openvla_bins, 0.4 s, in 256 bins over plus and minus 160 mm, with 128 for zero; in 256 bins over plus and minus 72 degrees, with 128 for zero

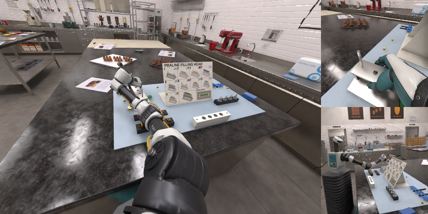R -214 -166 852, -37 32 87, 83 -30 47, 42, tips 16 18 124, 20 82 126, 4 67 125, -12 65 121, -27 84 109. Base. Head -75 38. Camera 505, 7 -77 -63

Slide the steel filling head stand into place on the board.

122 131 122 128 124 125 71 128 128 128 128 128 128 128 128 128 128 128 128 128 128 128 128 128 128 128 128
